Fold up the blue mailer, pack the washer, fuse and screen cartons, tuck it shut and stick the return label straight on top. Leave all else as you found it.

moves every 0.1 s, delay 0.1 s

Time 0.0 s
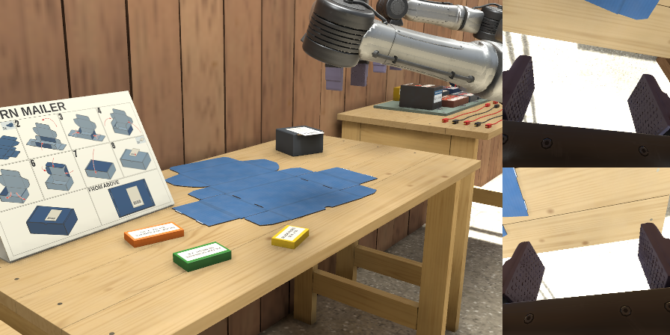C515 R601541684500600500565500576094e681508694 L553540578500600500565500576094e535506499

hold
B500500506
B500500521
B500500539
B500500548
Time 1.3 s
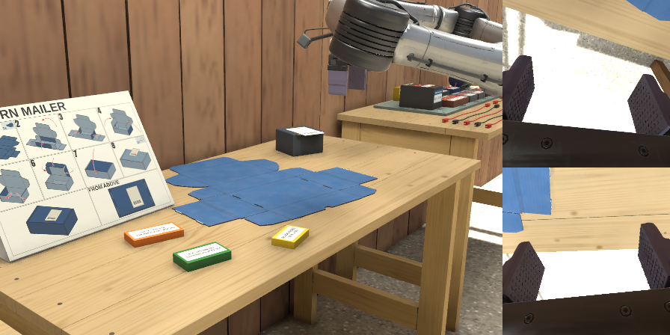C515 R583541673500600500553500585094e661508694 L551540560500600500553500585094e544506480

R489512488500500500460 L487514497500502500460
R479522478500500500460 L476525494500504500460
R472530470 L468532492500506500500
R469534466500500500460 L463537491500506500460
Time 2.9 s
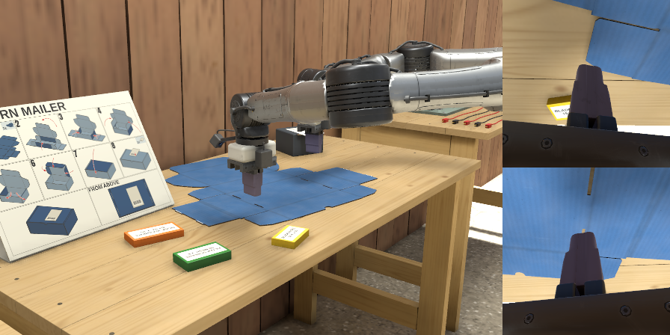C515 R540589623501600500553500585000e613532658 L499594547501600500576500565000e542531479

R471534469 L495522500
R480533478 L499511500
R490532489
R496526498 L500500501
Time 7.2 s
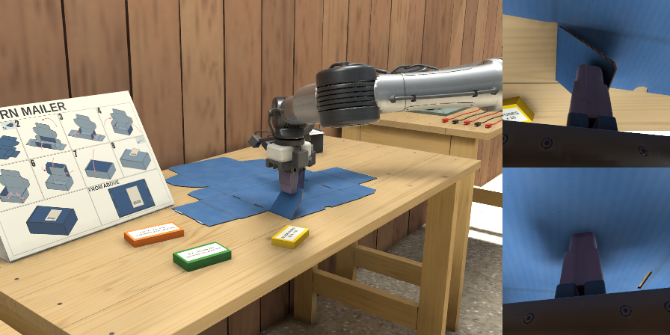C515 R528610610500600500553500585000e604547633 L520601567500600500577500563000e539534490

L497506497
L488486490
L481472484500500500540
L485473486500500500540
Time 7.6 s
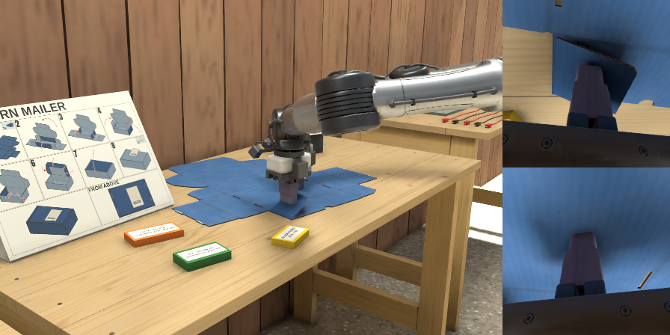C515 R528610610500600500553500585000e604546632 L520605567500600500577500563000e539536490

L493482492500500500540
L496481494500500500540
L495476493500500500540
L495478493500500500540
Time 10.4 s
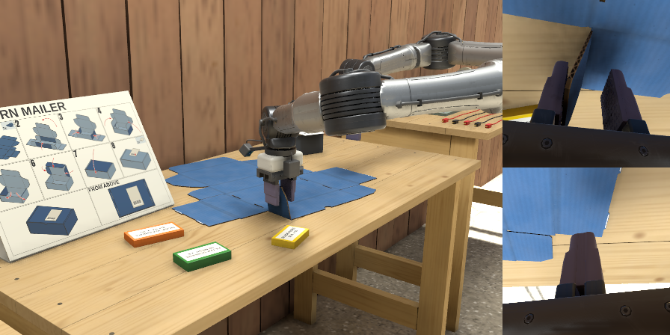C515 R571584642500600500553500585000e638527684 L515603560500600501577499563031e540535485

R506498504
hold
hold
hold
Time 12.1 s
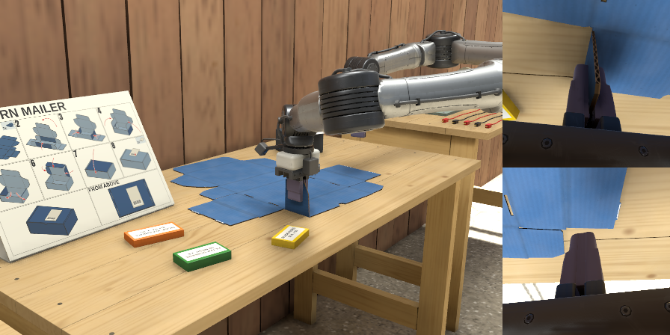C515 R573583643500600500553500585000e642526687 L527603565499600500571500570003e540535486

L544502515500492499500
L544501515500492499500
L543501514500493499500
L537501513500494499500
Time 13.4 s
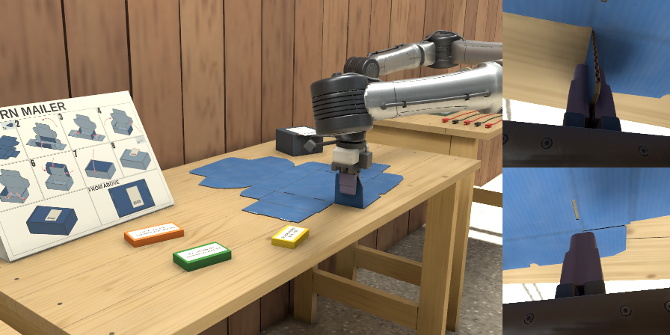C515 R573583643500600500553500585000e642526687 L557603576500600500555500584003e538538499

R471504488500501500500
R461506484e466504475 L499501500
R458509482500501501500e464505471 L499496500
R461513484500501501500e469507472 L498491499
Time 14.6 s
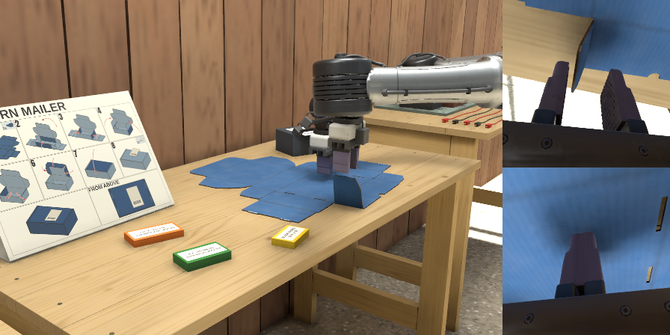C515 R549608633500600500555500584000e621542667 L553589577500600500556500583035e538530497

R500509500 L447504510
R500510501 L447508511e499501512
Re498503498 L448512512
L447514513
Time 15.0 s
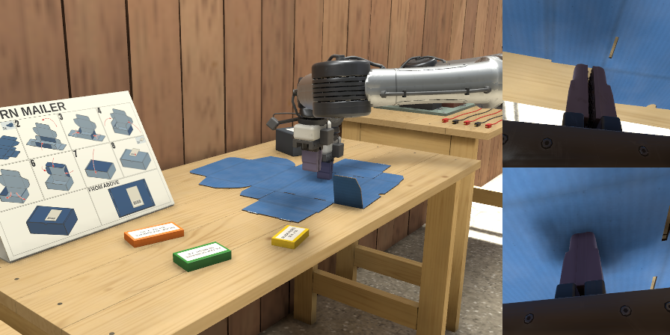C515 R549610633500600500555500584000e621543666 L532590580500600500556500583000e537531500

L448517513
L449518512500499500500
L449517512
L453517512
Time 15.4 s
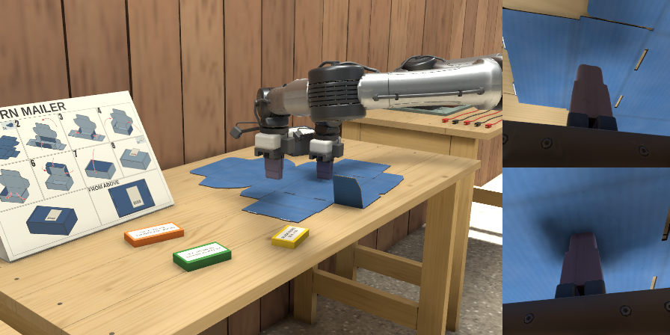C515 R549610633500600500555500584000e621543666 L510597585501600500555499583000e537535510

L468519509
L485520504
L495514500
L499505500
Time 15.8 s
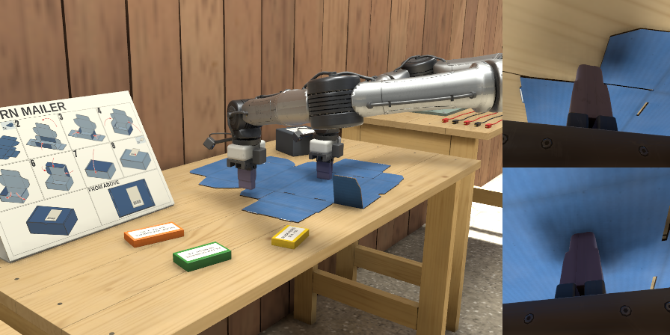C515 R549610633500600500555500584000e621543666 L496605588501600500555499584000e539541521

L500500500500500501500
hold
L500501499
L499506500
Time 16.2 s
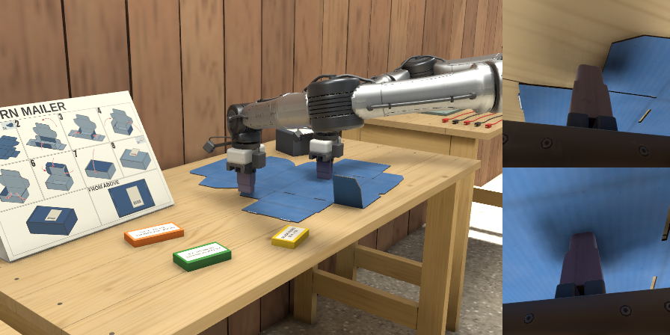C515 R549610633500600500555500584000e621543666 L495606588500600500555500584000e539541521

L498511500500501501500
L499512501
L500509501
L501506502
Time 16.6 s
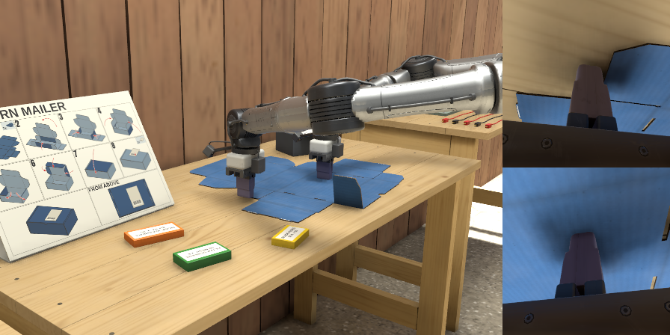C515 R549610633500600500555500584000e621543666 L495610589499600500556500583000e539543522

L502503503e500498505
L504501505
L505500506
L504499504
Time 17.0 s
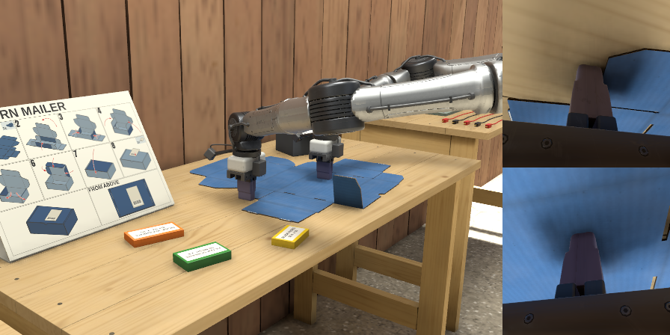C515 R549610633500600500555500584000e621543666 L496611590499600500555500583000e539543524

L503498503
L503495503
L503491503
R500510500 L504486504
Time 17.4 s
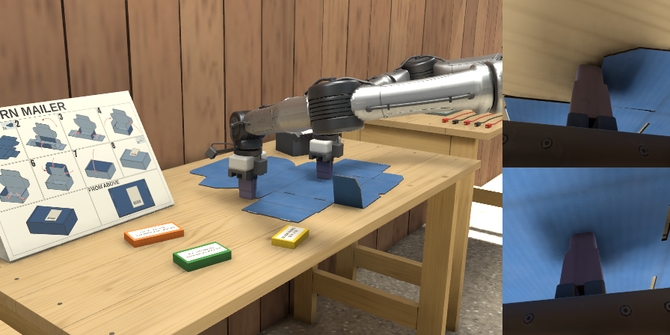C515 R549610633500600500555500584000e621543666 L496610591499600500555501583000e539543524

L505483506
L508480510
L510478513
L513478518
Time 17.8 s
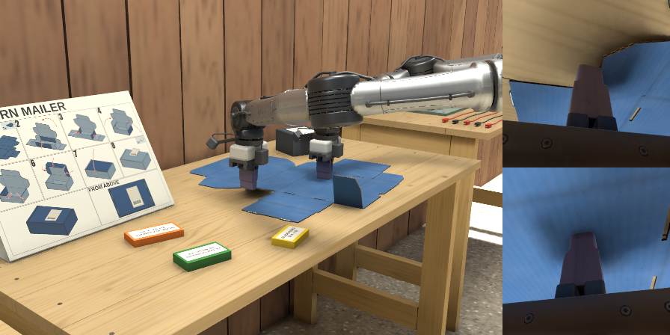C515 R549610633500600500555500584000e621543666 L497603592499600499555501583000e539540524

L517481522
L520485527
L522491529e504493521
L523498530
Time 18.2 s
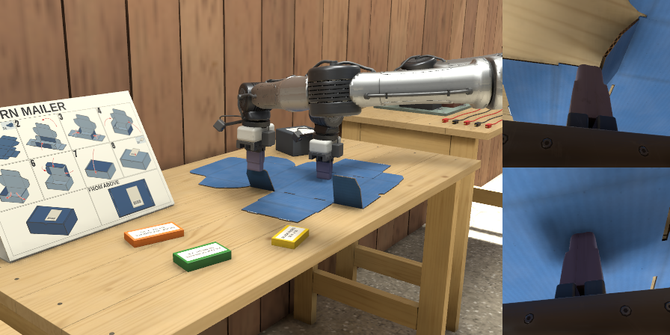C515 R549610633500600500555500584000e621543666 L502594600499600500555501583000e539535528

L520501527
L519510525
L517519522
L512529515
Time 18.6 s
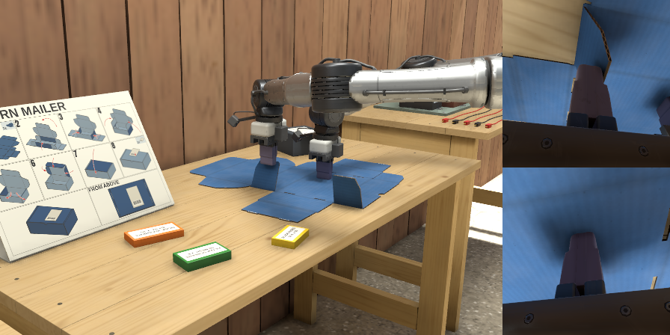C515 R549610633500600500555500584000e621543666 L510595612499600500556501583000e542536537

L505533507
L501523500
L497506495
L490485486500500500500
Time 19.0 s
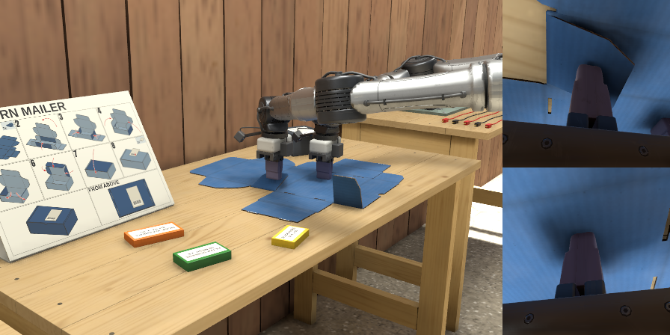C515 R549610633500600500555500584000e621543666 L514606617499600500556500583000e544542543

L485473478e489481481
L486478477
L489492478
L489501471
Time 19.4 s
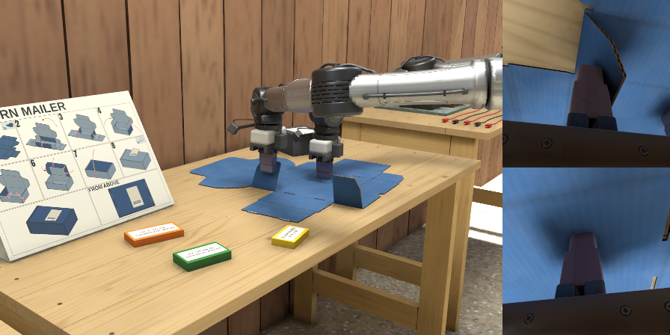C515 R549610633500600500555500584000e621543666 L509599610499600500555500583000e541537536

L485501460
L488501452
L494502450
L499504449e495495451
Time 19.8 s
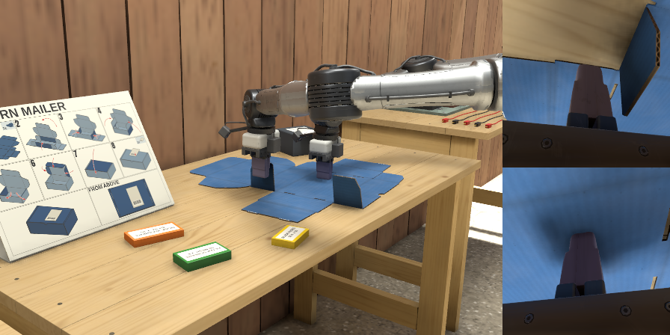C515 R549610633500600500555500584000e621543666 L504599594499600500556500583000e538537521

L501504449
L502503449
L503504449
L502504450
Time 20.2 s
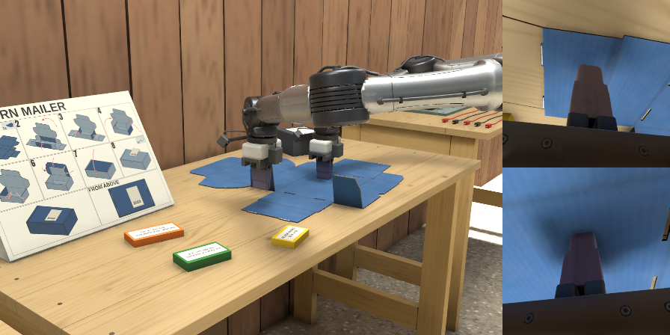C515 R549610633500600500555500584000e621543666 L505600576499600500556500583000e538536500

L502506454
L501511470
L501515487
L500511497
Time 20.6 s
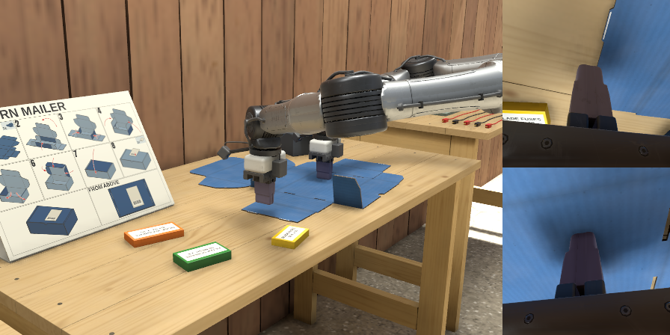C515 R549610633500600500555500584000e621543666 L506603555499600500556500583000e541536484

hold
hold
hold
hold
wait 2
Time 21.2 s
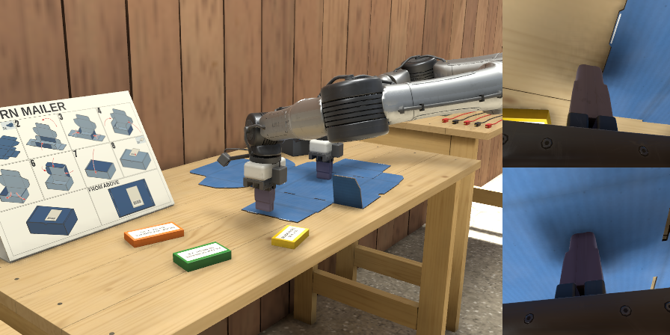C515 R549610633500600500555500584000e621543666 L506606555499600500556500583000e541537483

hold
L500506499e499500503
L500512500500500499500e499503505
L500513500e499504505
L500511500
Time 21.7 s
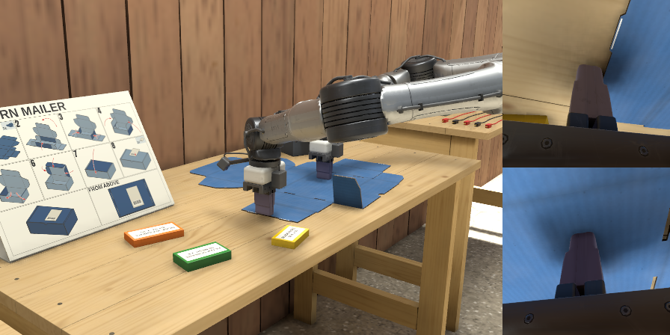C515 R549610633500600500555500584000e621543666 L506609555500600500556500583000e541538484

L501507501
L503503503
L504501505
L505500505
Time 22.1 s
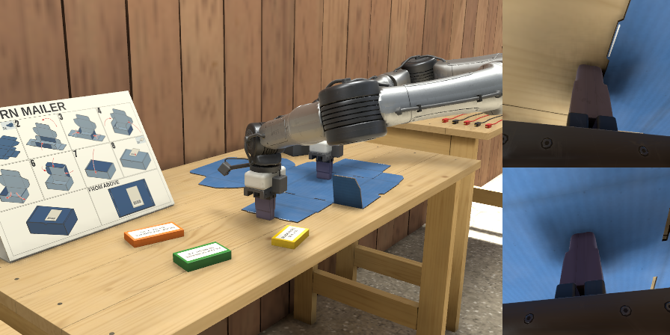C515 R549610633500600500555500584000e621543666 L506611556500600500556500583000e541539486

L503498503
L503496502
L503493503
L503490503
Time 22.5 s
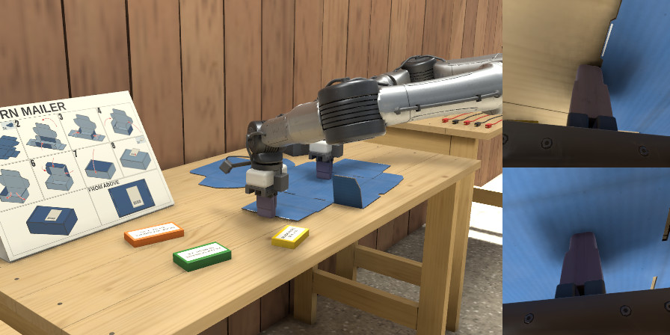C515 R549610633500600500555500584000e621543666 L507610557500600500555500583000e540539486

L505485505
L506481507
L509479511
L511479513
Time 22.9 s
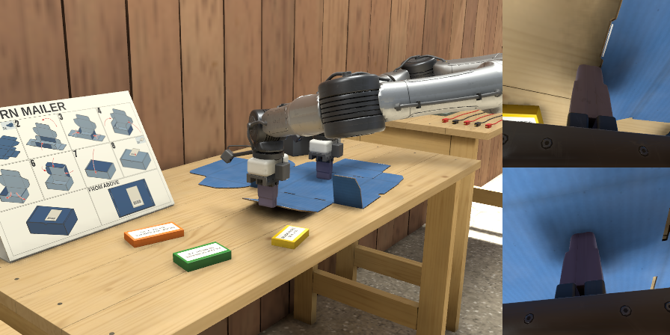C515 R549610633500600500555500584000e621543666 L508603558500600499555501583000e540537486

L511481514
L508487510
L499496498
L490504485
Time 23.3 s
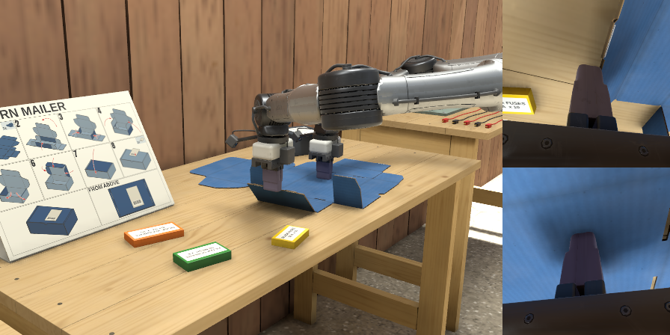C515 R549610633500600500555500584000e621543666 L511596562500600500555500583000e540534487

L486515479e503503488
L488523481e502507493
L493527489e501510499
L499526498e500511504
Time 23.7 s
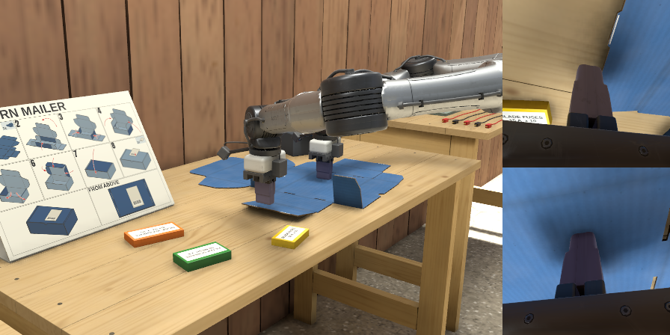C515 R549610633500600500555500584000e621543666 L506603555500600500556500583000e541535484

L505517506e498507509
L509507511
L508494510
L506485508
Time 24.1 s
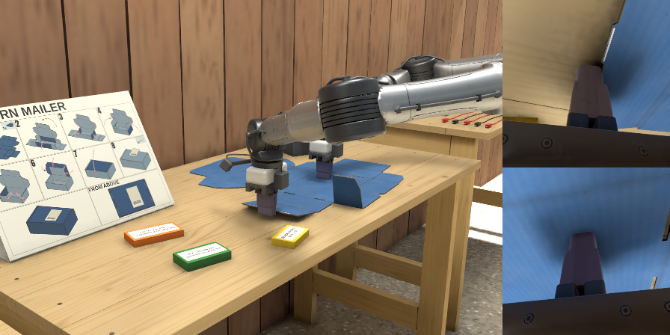C515 R549610633500600500555500584000e621543666 L508609557500600500555500583000e540538486

L507476509
L509471512
L511468515
L513467518
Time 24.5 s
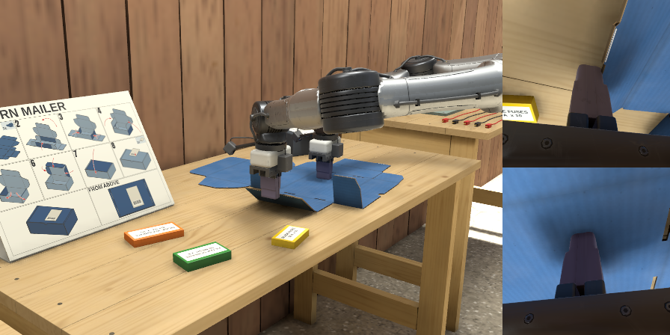C515 R549610633500600500555500584000e621543666 L510598561500600500555500583000e540535486

L516468522
L519469526e496484517
L522473530
L524477533
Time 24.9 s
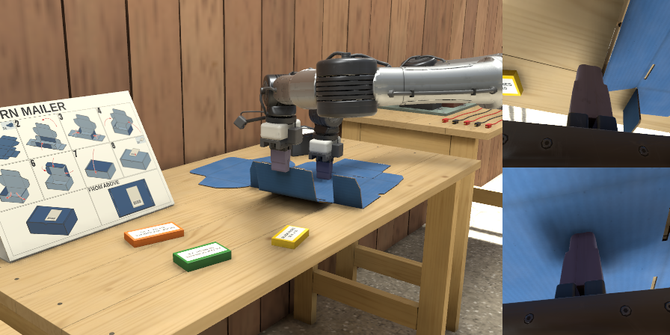C515 R549610633500600500555500584000e621543666 L516585571500600500555500583000e539529491

L527483536
L528488538
L529495539e499497537
L529501539e501496537
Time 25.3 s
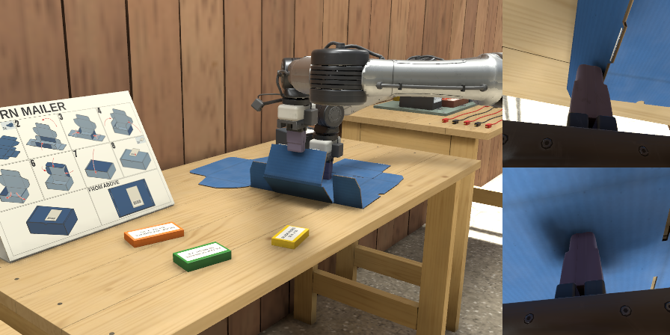C515 R549610633500600500555500584000e621543666 L527579586500600500555500583000e537526503

L528509538
L525512534
L515495519
L503478502
